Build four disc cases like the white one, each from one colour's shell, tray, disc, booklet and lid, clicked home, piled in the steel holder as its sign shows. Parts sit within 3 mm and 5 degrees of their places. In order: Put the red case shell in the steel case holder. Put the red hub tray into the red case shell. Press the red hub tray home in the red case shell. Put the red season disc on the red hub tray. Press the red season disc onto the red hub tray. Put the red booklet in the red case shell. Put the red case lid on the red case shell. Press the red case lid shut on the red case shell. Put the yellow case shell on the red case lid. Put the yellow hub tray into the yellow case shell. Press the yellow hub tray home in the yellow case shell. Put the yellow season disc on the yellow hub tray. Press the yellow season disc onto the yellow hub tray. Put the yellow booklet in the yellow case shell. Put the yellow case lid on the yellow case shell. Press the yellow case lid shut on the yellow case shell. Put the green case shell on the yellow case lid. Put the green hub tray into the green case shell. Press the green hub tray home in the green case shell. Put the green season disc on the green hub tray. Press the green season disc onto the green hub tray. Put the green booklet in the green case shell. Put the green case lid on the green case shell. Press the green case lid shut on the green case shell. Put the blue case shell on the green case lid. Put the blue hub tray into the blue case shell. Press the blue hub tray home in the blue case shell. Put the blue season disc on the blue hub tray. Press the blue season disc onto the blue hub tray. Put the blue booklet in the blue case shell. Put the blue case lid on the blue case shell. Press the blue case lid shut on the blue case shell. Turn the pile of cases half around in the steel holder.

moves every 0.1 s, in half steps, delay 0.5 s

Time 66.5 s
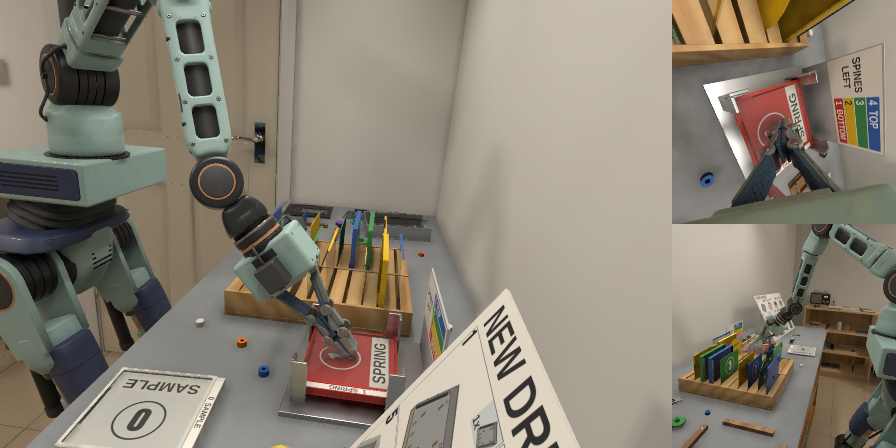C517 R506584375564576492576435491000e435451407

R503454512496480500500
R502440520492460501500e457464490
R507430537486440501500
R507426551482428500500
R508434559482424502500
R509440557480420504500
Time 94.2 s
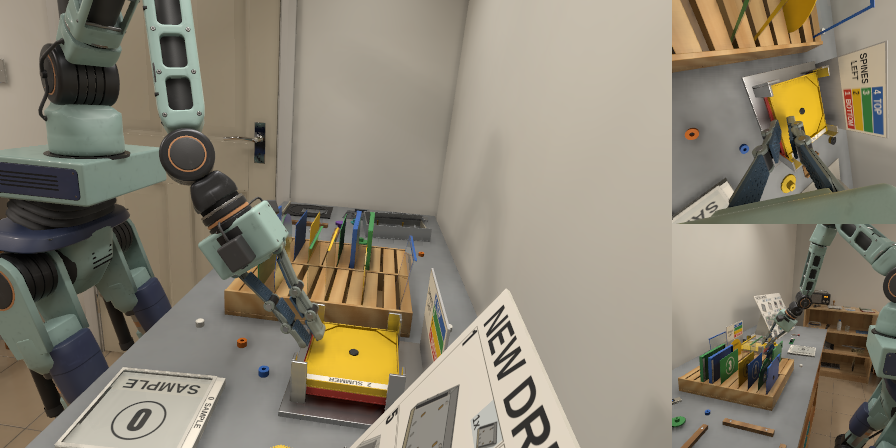C517 R492579376558581492580441490014e430442410

R500498500500500498500
hold
R502506498
R515526495
R525546492
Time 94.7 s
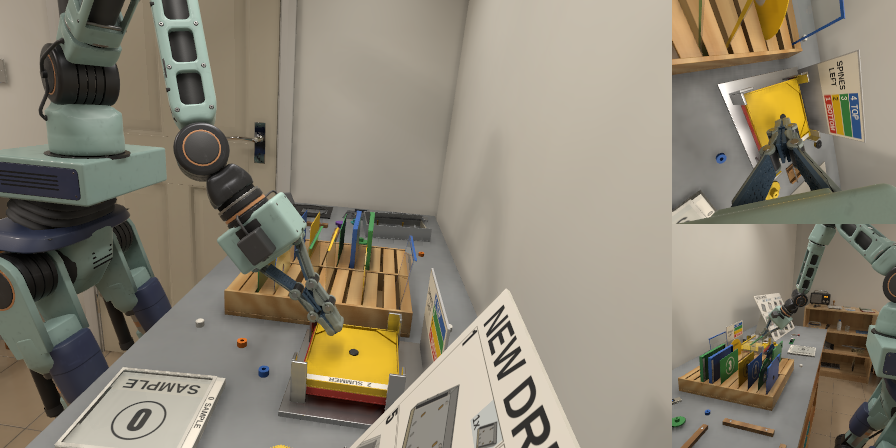C517 R500575375563577491577436491000e430442410

R521546494
R508532497
R502516500
R502516500
R504516500
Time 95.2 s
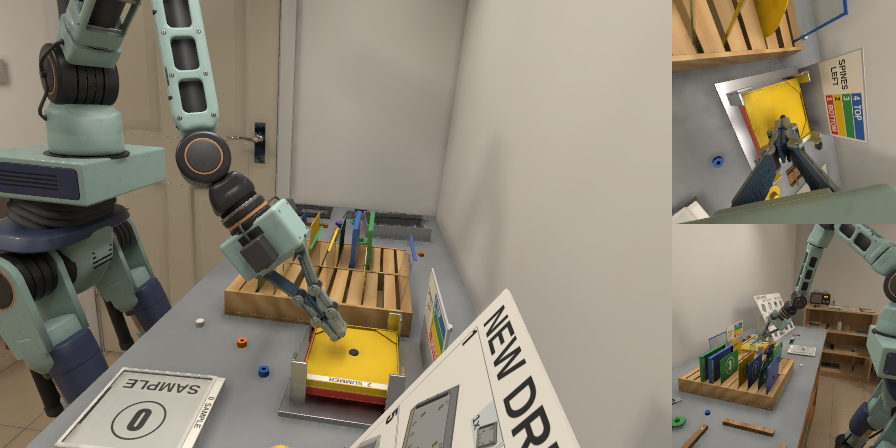C517 R502578374564577492576436490000e431444409

hold
R502510500
R500504500
hold
R500504500500500500500
hold
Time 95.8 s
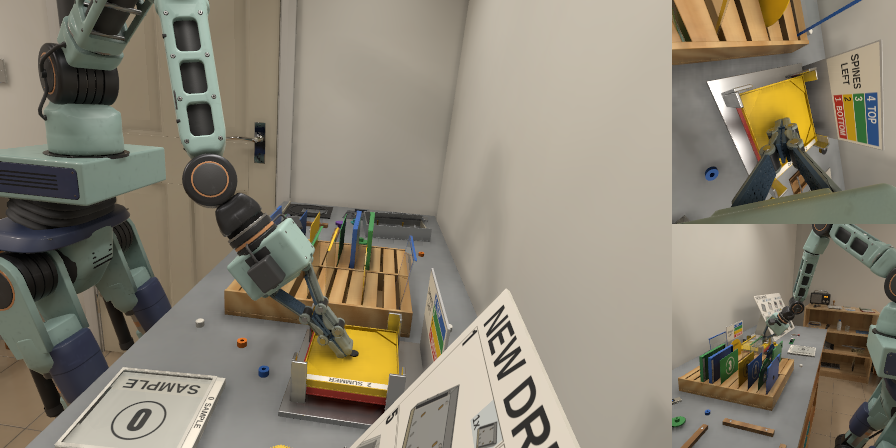C517 R504583374564576491576435491000e435450408

hold
R500492500
R500476500500496502517
R501454508496478502500e465470493
R502440520492458501500e457464492
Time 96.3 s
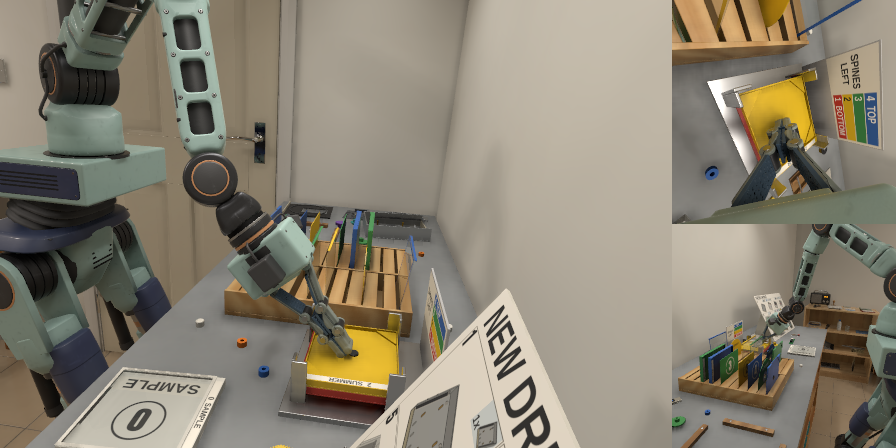C517 R504583374564576491576435491000e435450408

R501432536488442503500
R503428555484428502500
R502434562482422504500
R502444559482420504500
R503452555479420506500
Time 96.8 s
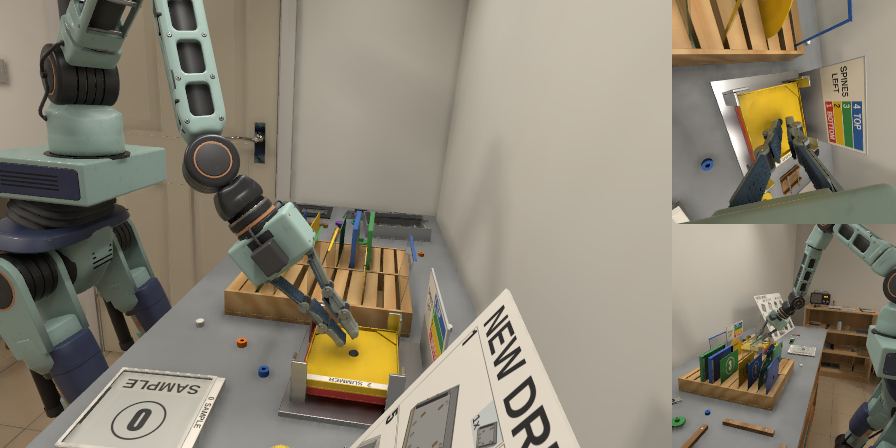C517 R504576375564577497577436500016e431446408

R503458551477422506500
R507464551474422503500
R507474549474422501500
R511480549474422501500
R513484548472424501500
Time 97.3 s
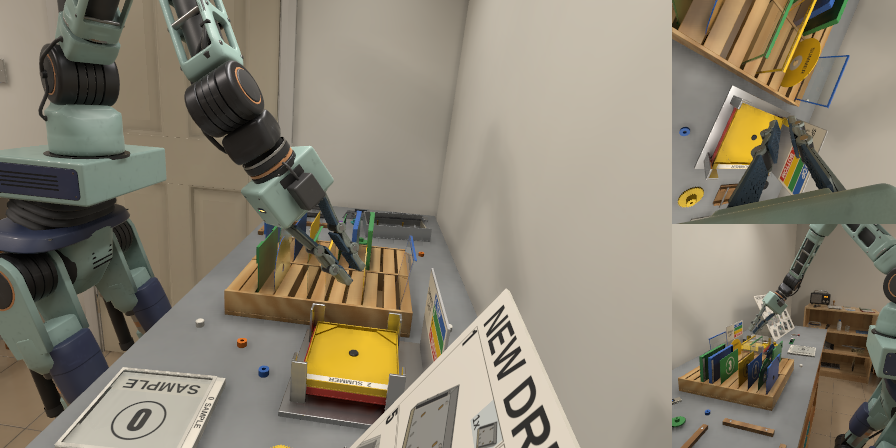C517 R505559389553581526558443559017e427437413

R516490546472426501500
R516494546472424499500e528506541
R518500544472424499500
R520502542472424499500
R520504540474426498500
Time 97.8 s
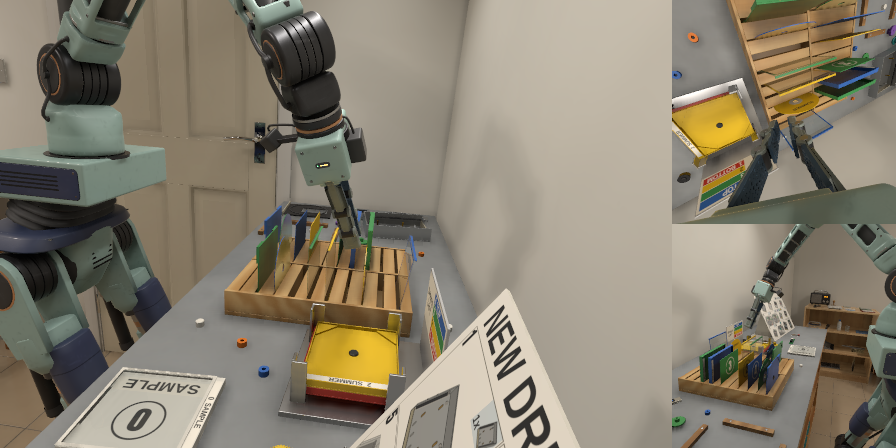C517 R507551402527590535500464593017e431436421

R522508538474424497500
R521512532474424498500
R520514526476426498500
R512512517480436500500
R507510509486452501500
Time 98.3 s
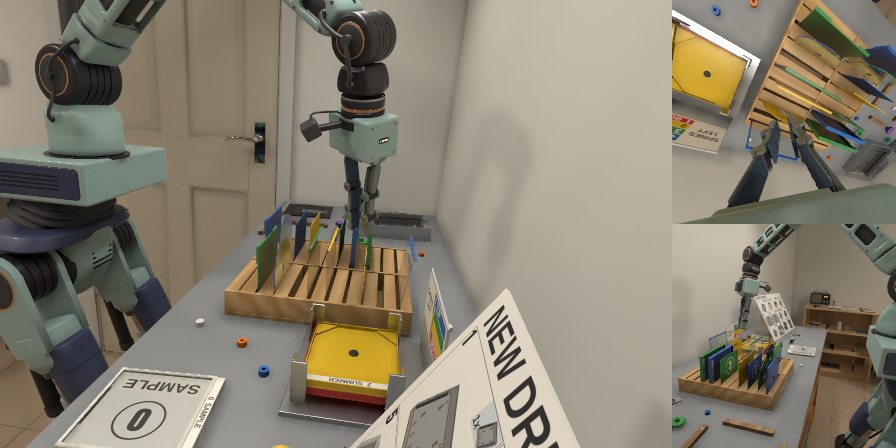C517 R511550413507597523441485579017e438438432

R504506504492474499500
hold
R500500500500500500500
hold
R500504500
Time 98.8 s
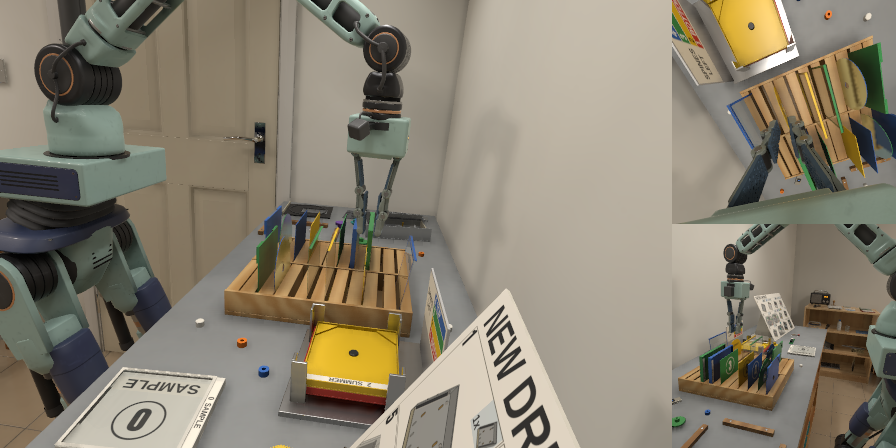C517 R517553421499600502402498520017e443440440

R498516502
R498532502
R498538502
R500532502
R500518500
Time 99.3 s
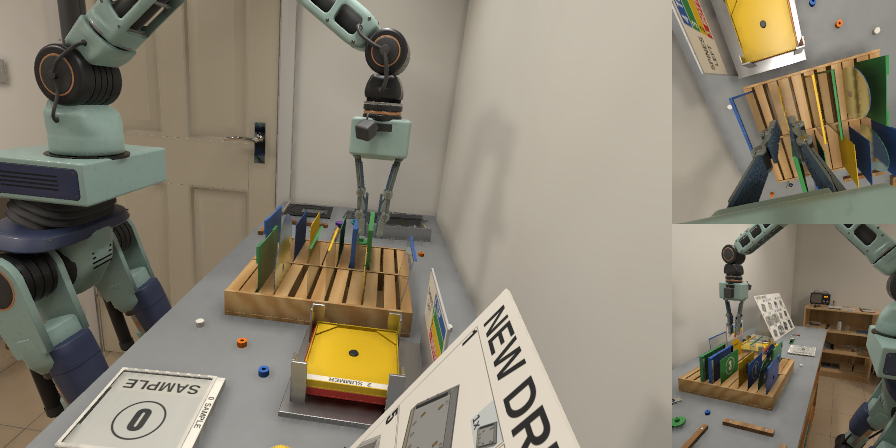C517 R517553421499600500401499513017e443440441

R500510500500500500483
hold
hold
hold
hold
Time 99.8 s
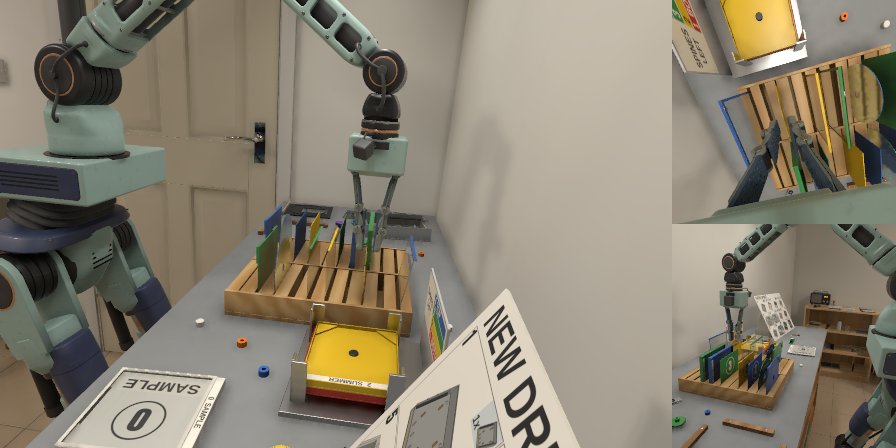C517 R517561422499600500401499513017e446443440

hold
hold
hold
R500466500
R500430500
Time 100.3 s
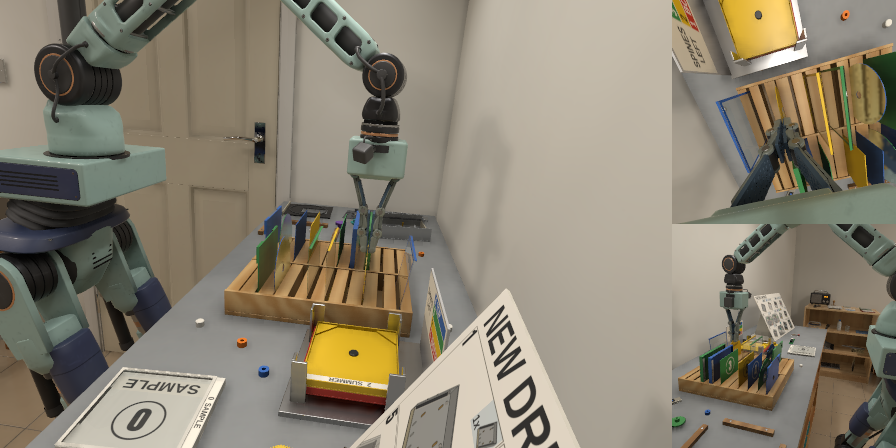C517 R517562422499600500401499513001e446444440

R500398500
R500384498
R500382498502506500500e469466511
R496394498506518501500
R490424497512542499500
R483456492518564498500
R475474488524576498500
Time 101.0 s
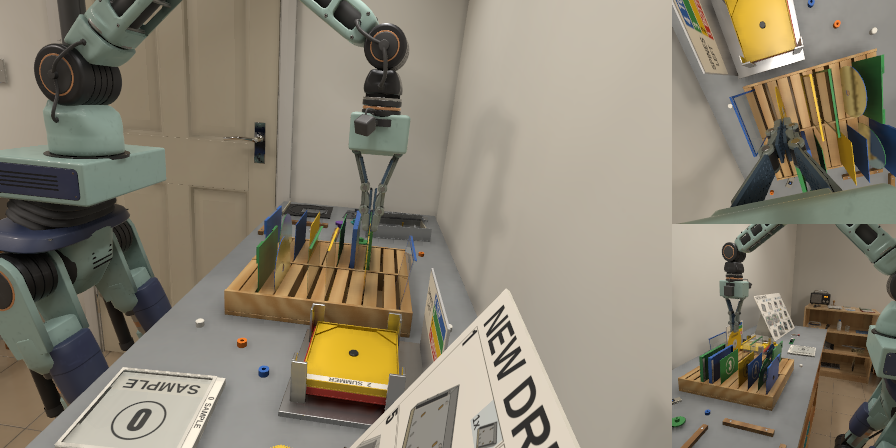C517 R517548422499600500401499513000e441438441

R470478481528578501500
R466482479530576501500
R466488477530576501500
R466494475532576501500
R468498473534572499500
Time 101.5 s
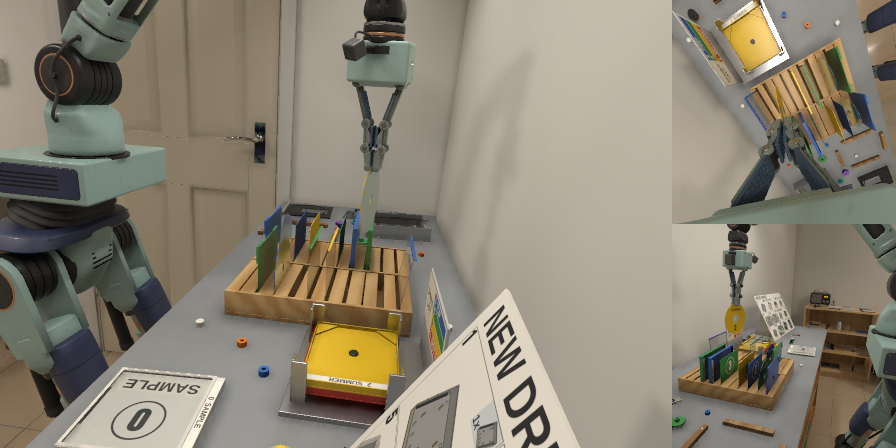C517 R515524421502600508409499541000e433430442

R473502467536572497500
R475506467537570495500
R477510466537570494500
R479514464539570494500
R482516460539568492500e479494484
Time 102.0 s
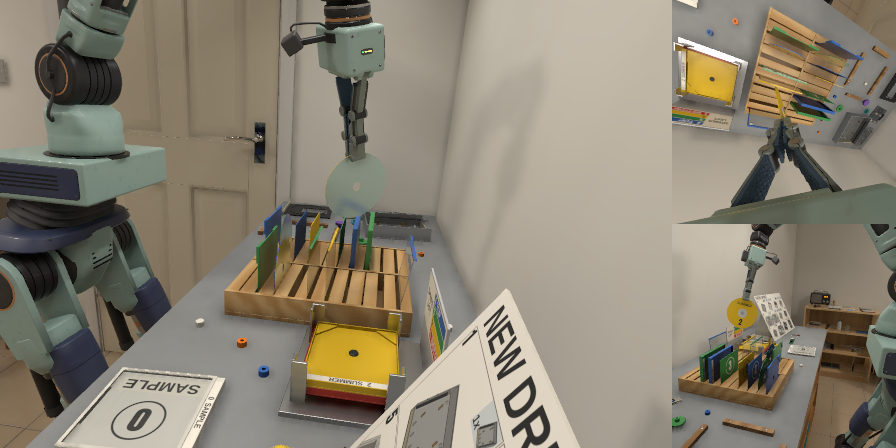C517 R506520415516594529460480589000e423424436

R484522454539568490500
R487526452537568488500
R487534447538570486500
R489542443538568484500
R492552437538566480500
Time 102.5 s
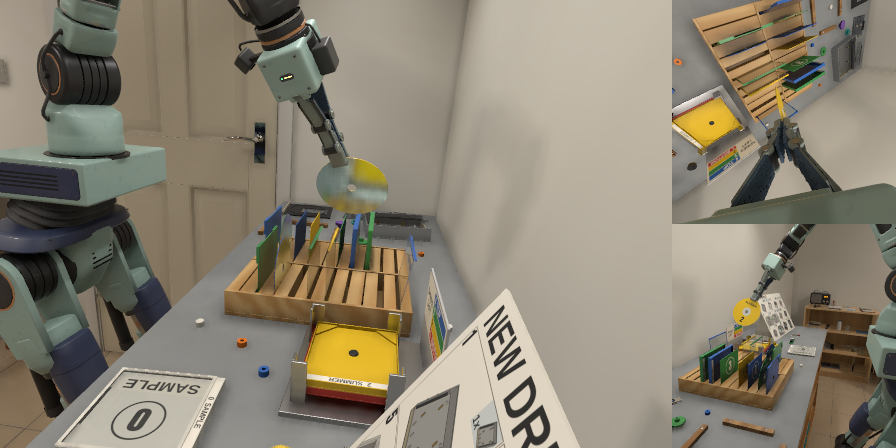C517 R499522406545580540520448583000e413421431

R493574431534564477500
R492594435527558474500
R493610447512546475500
R494614461500532476500
R494602475494522479500
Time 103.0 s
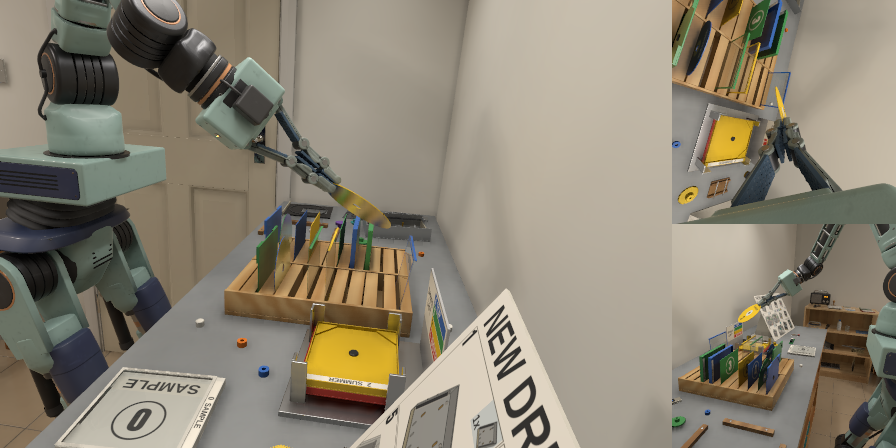C517 R495531393576559525551421533000e410422423

R497580488492512483500
R500544498493506491500
hold
R500500502
hold
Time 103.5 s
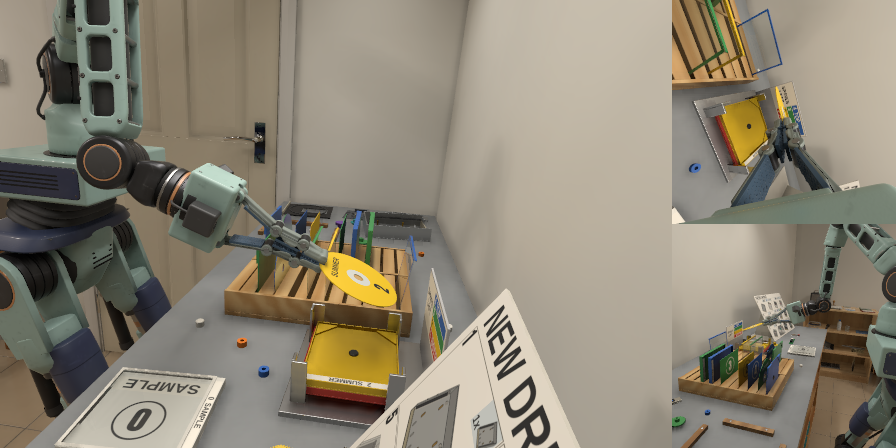C517 R493556377593537494537407494000e422444400

hold
R504508500500498496500
R504516498499498492500
R502528498499500492500
R500534500
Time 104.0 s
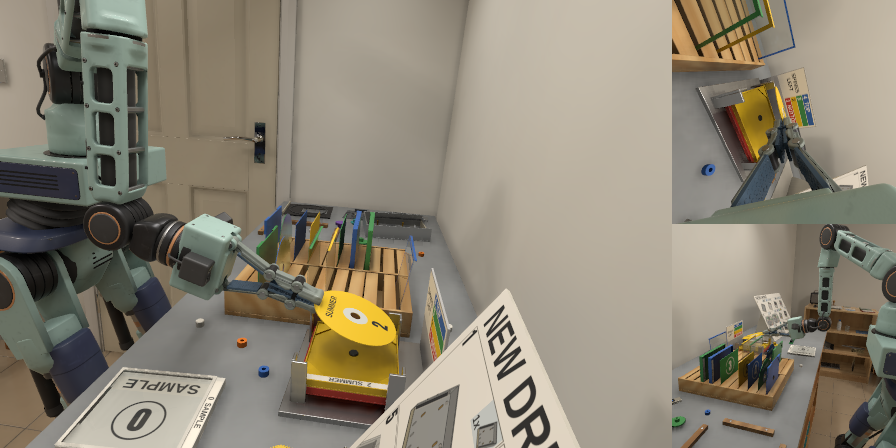C517 R492568376595530487530405497000e427459392

R498538500500500498500
R498538500500500498500
R502528500
R504516498500502500510
R502508500500500500508
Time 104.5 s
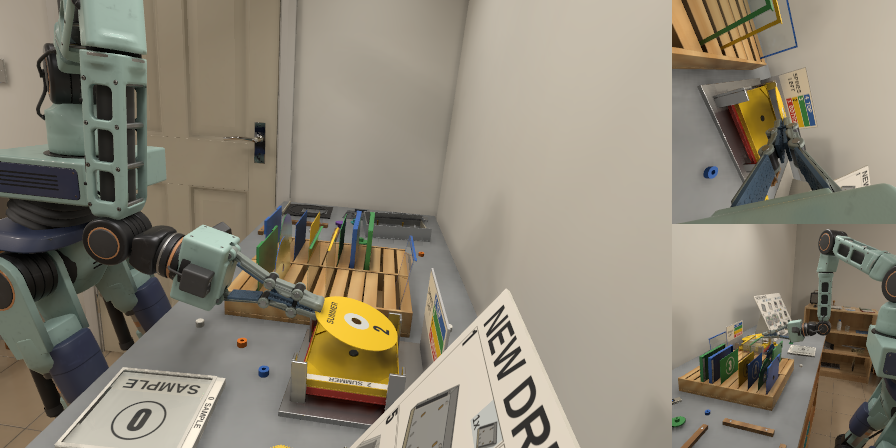C517 R493570375596527488526404497000e428465390

hold
hold
R500498500500500504500
R498498500502502516500
R496496500505502531500
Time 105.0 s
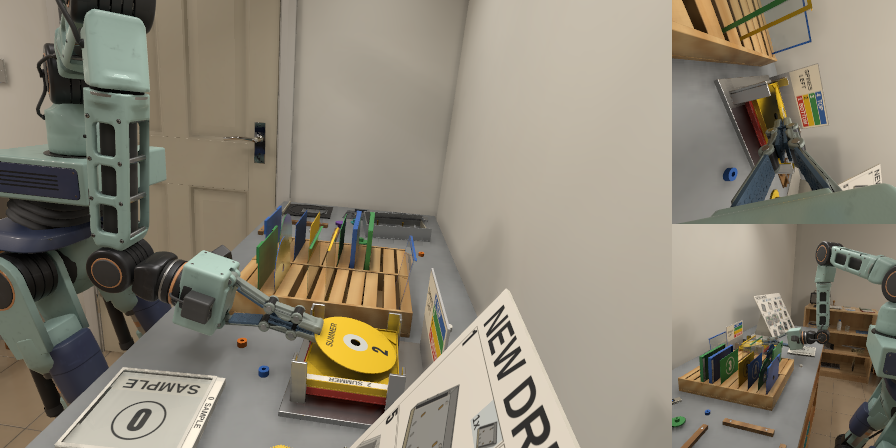C517 R493579375596524487524403497002e429474387

R500494502504500543500
R502496500506500547500
R506496499505500549500
R506498497505500549500
R504500498506500545500
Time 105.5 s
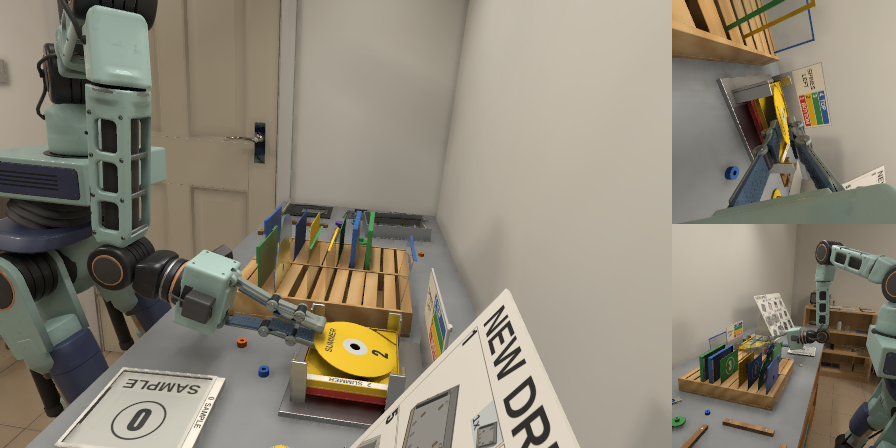C517 R493580375595529487529404496014e430471388

R504502500504500539500
R498506500502500524500
R494508501
R490508501502500502500
R488504503
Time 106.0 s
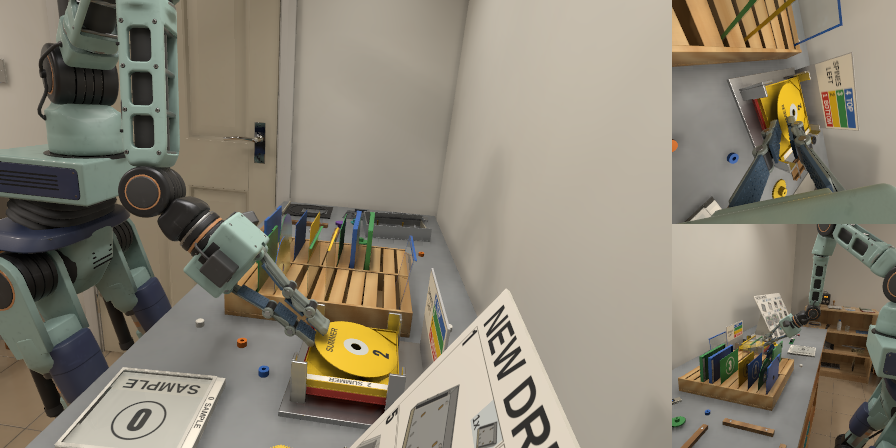C517 R493578375575566490565425492014e431448405

R490490501
R500478500500500498486
R532476497498500496500
R559482494499500494500
R547492494
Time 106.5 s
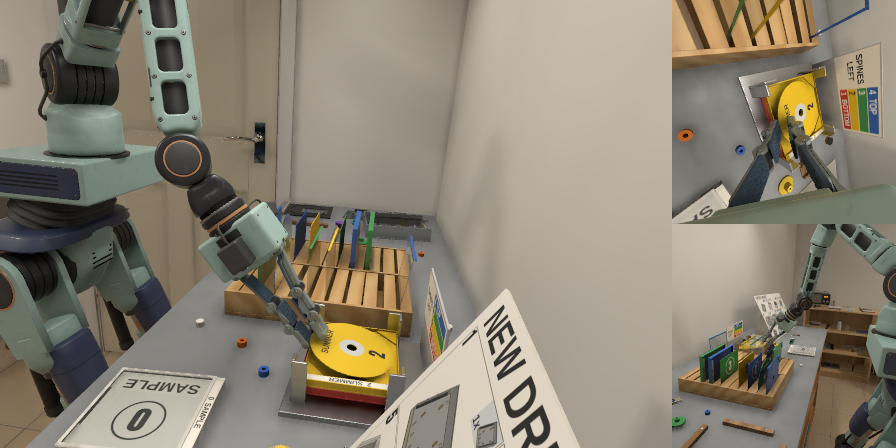C517 R493580375561579492578439490014e429443409

R516496498500500498500
hold
hold
R510522499
R518542498
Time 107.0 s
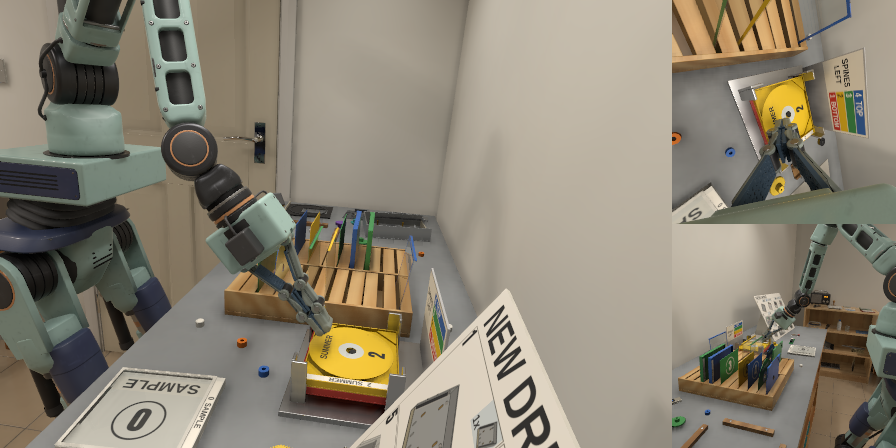C517 R498575375563577492577437490000e429442410

R516540498
R506522499e507520489
Re499508492
R498504500500500500500
R500506500
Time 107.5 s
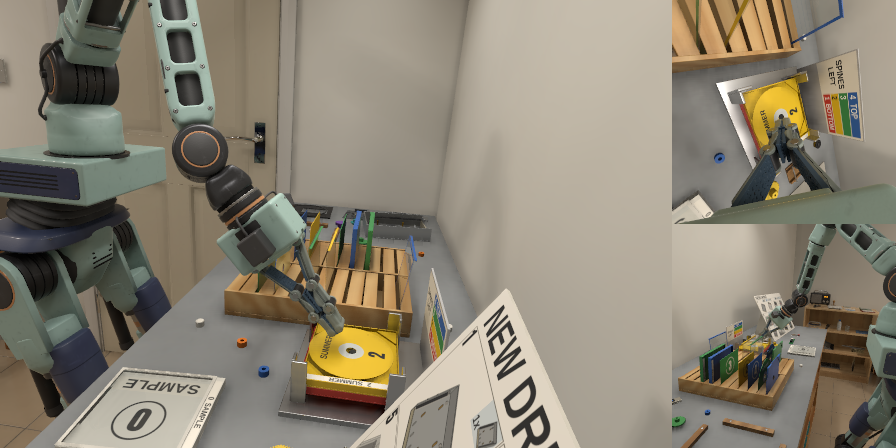C517 R500575374564577492576436490000e431444409

R504506498
R506506499
R506508499
hold
R500498500
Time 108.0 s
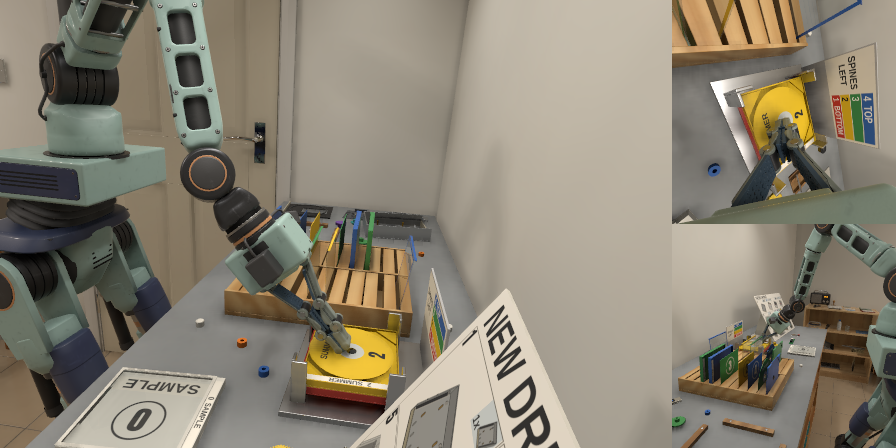C517 R503582374564576492576435491000e433448407

R500492500
R498482500
R484468502
R472458503
R478472502
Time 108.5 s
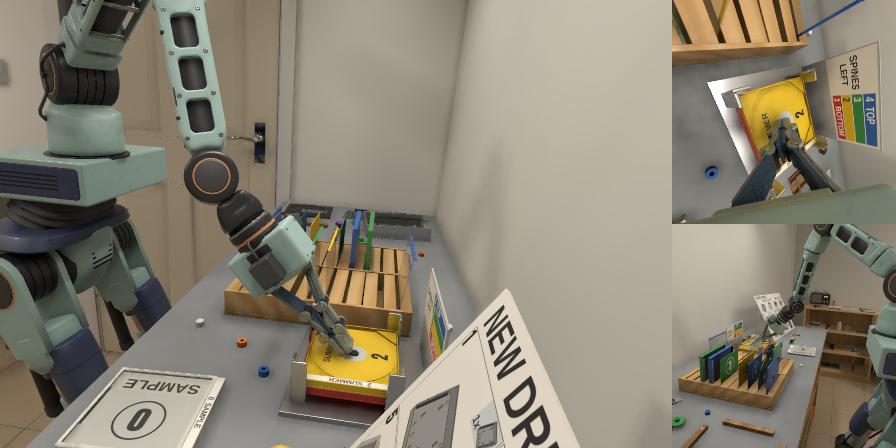C517 R504583374564577492576436491000e434449407

hold
R500502500
hold
R502502500
R514524497
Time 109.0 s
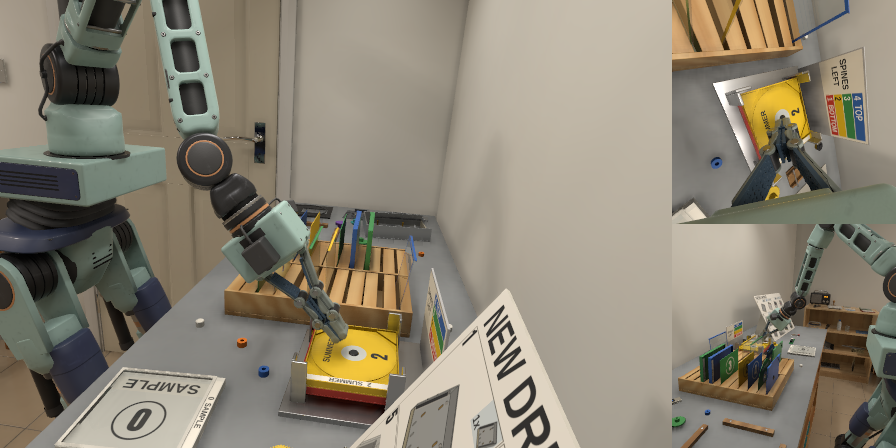C517 R501576374564577491576436491000e430444409

R526544497
R522544498
R510530499
R502516500
R504516498
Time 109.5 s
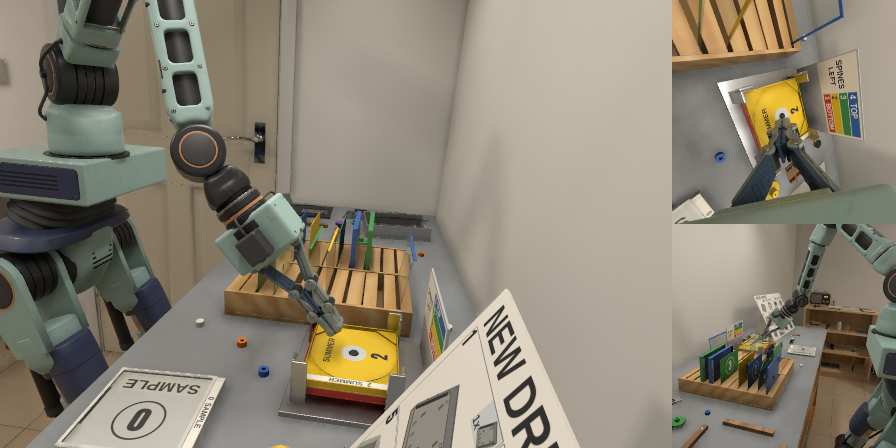C517 R500575374564577492576436491000e429443409

hold
hold
R502510500
R500506500
R496504500
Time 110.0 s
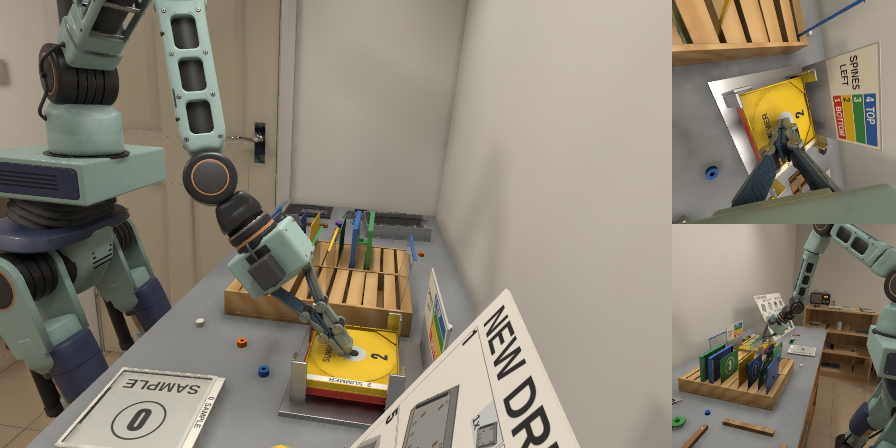C517 R504583374564576492576435491000e435450407

R490506501
hold
hold
R496506500
hold
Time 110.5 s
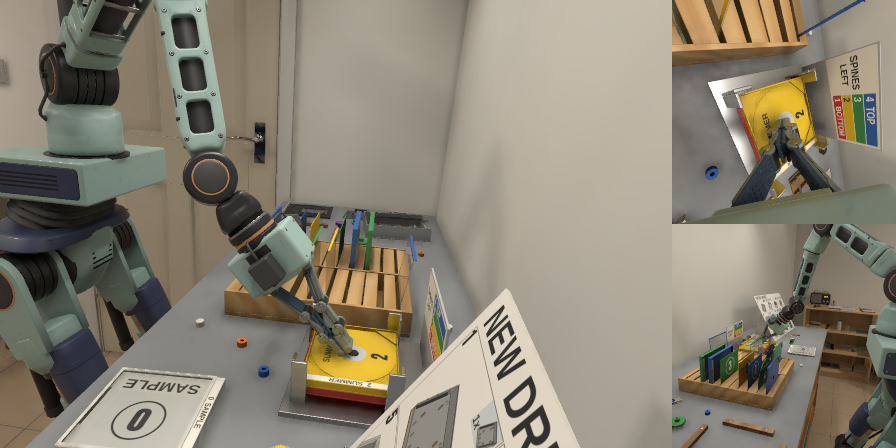C517 R504583374564576492576435491000e434449408

R496504500
R498492500
R500474502498496502517
R499450514488474501500
R495434530480450504500e461452510
R491426547473434505500
R488426561471428505500
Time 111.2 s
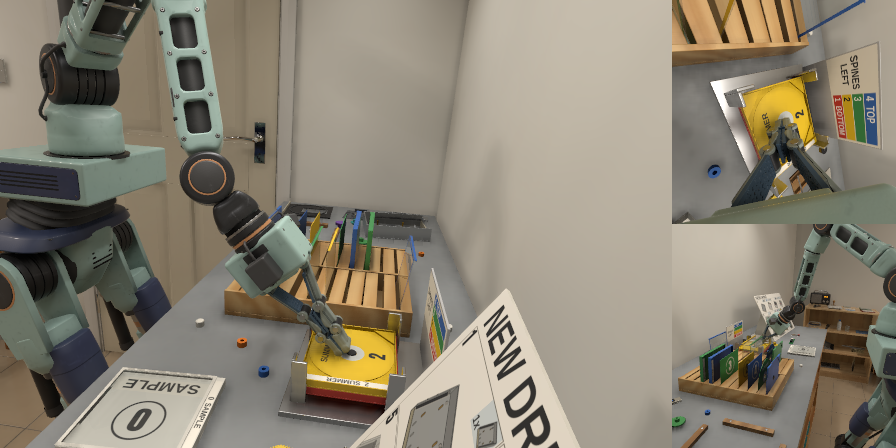C517 R503582374564576492576435491000e434449408

R487428575471426505500
R484432579471426505500
R484440583473424505500
R484450587473424507500
R483466591475424508500
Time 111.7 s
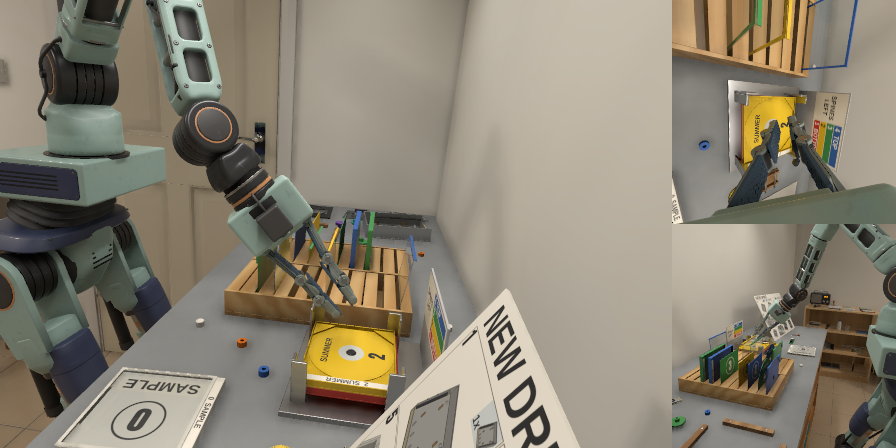C517 R502567382563578504573439531017e427439411

R485480595475426508500
R487490597475424508500
R486498599477424510500
R486502599477424510500
R488502599477424508500
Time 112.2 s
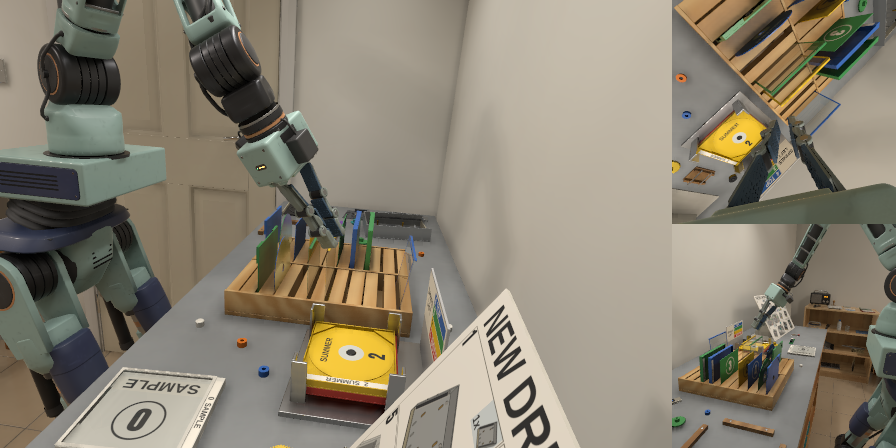C517 R498551404549584522534458584017e420426425

R488504599477424506500
R489506595478424504500
R489508591478426504500
R492510586476428502500
R493512576476426502500
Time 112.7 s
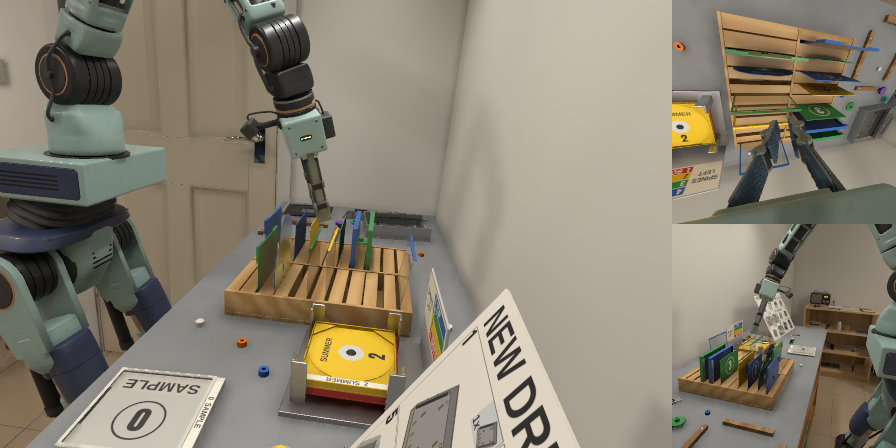C517 R494549430522593528469479593017e421423438

R494514566476428502500
R496514544480440500500e510508543
R498512524484454498500
R499506508490474499500
hold
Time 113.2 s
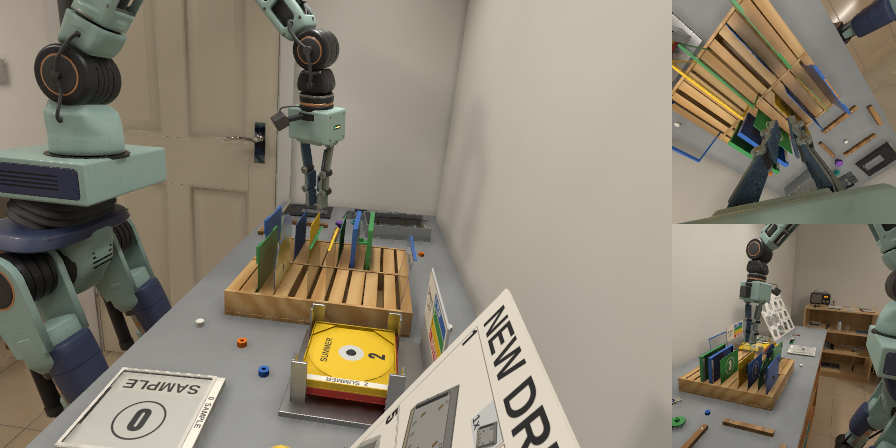C517 R491551455503599515415495552017e424422451

hold
hold
R500518498
R502534496
R502538496
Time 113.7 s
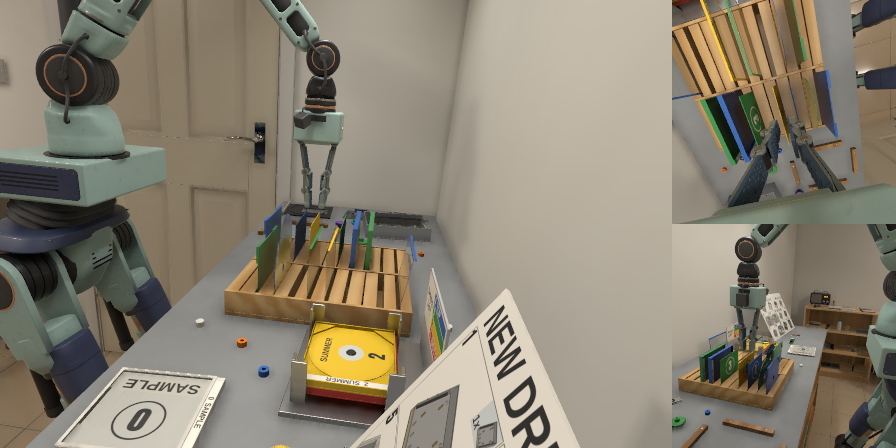C517 R490554463499600500401499512017e426424460

R500532500
R500520502
R500510500500500500483
hold
hold
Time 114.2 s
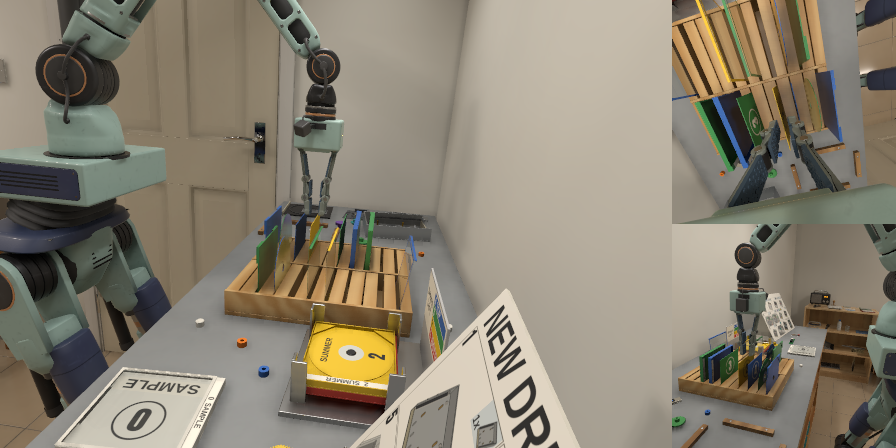C517 R491557463499600500401499512017e428425460

hold
hold
hold
R500466500
R500428500
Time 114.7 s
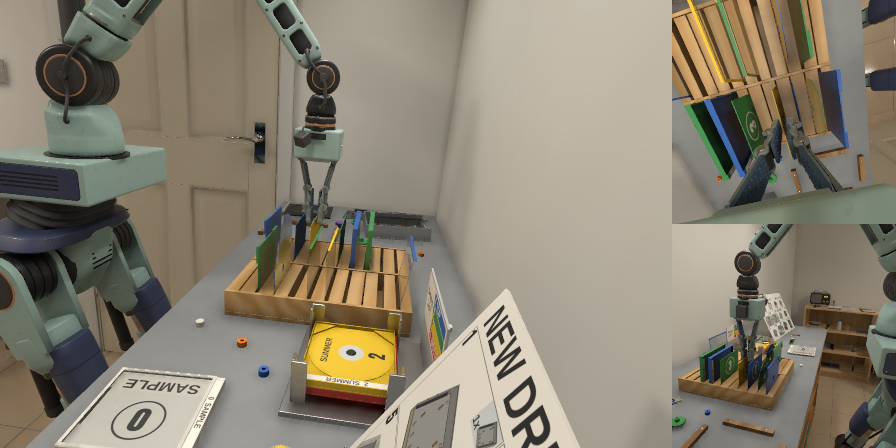C517 R491562463499600500401499512005e431428460

R500394500
R500378498502502500500
R500380498506510501500
R499394494512522501500
R498424482524542500500
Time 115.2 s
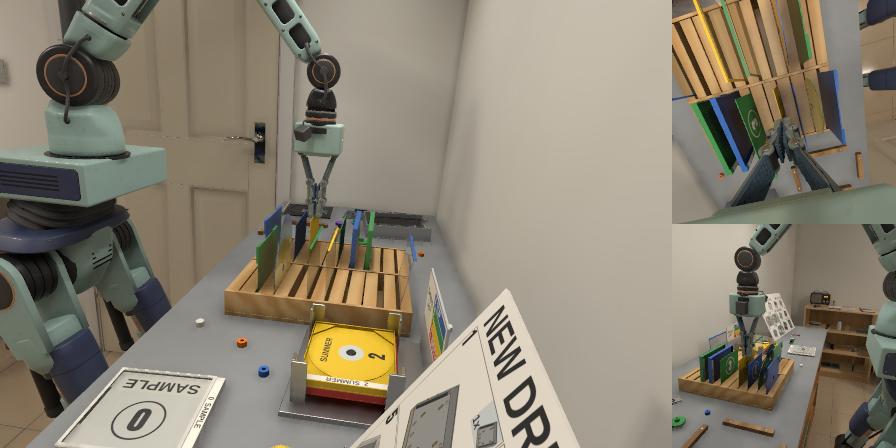C517 R491557463499600500401499513000e430426460

R495452465536562499500
R493470449544572500500
R492478441544574500500
R492486435544572500500
R493492429544572500500
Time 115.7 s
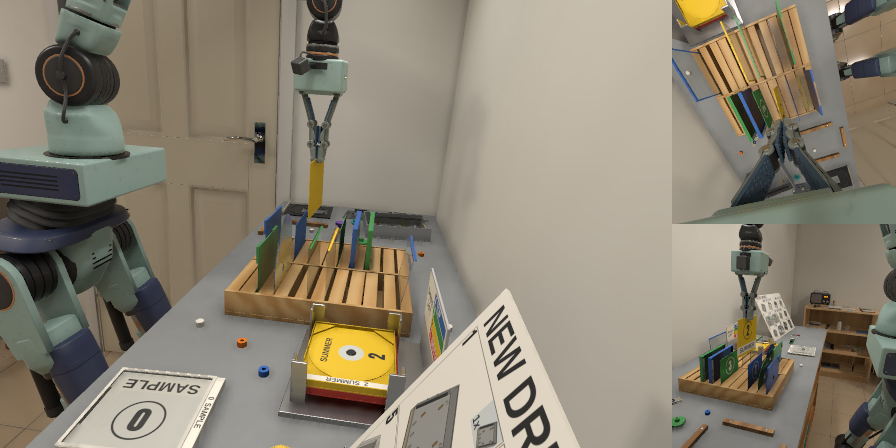C517 R491527462501600507403499524000e413417457

R495498423544572498500
R500506422544570498500
R502512418544570498500
R502516416545570496500
R502522412547572494500e520516456
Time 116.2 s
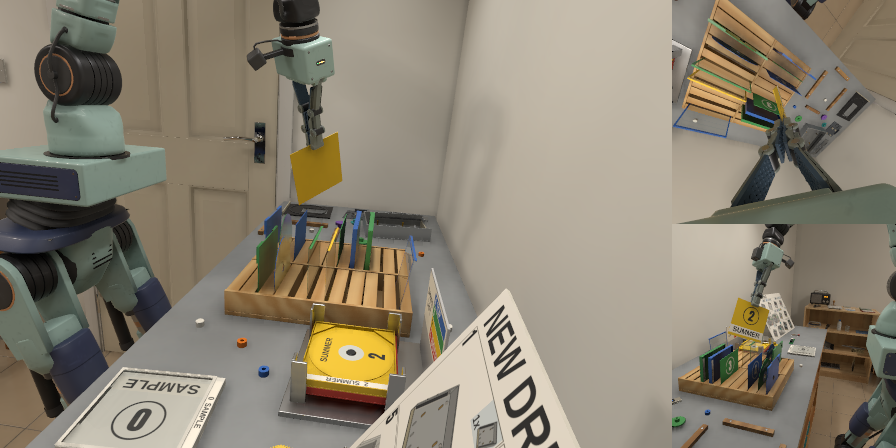C517 R489520447518590541439478576000e405414448

R505526408547572494500
R509530404545570492500
R510534400545570490500
R510542398546570486500
R510552396544570486500
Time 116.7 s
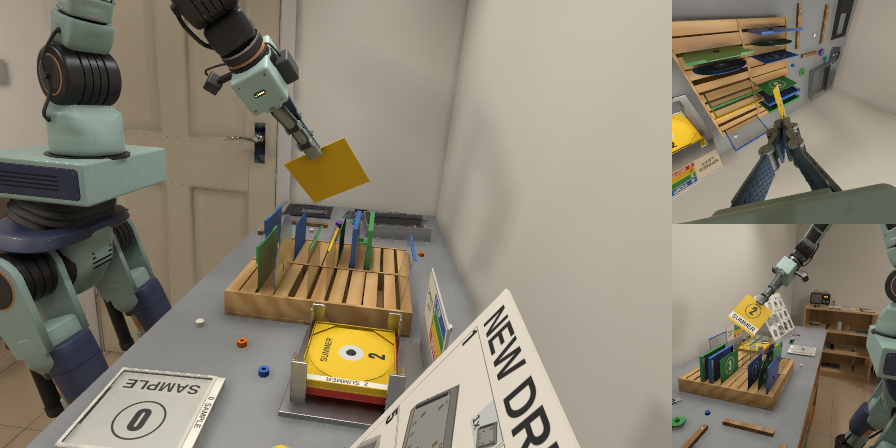C517 R488523425553568551495443582000e406416437

R508570396538566486500
R507588406533562487500
R505606424525552488500
R505614446519542492500
R505604470513530495500
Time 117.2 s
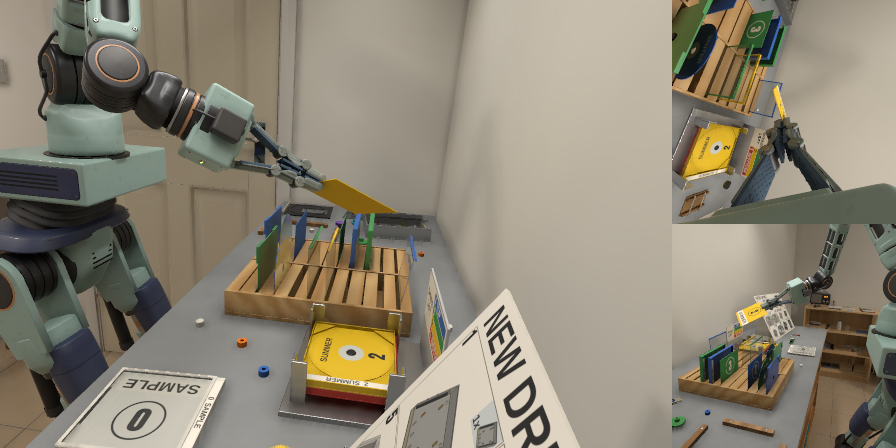C517 R490533398586543528530413539000e413425420

R505584488508518499500
R504546498504508500500
hold
R502500502
hold
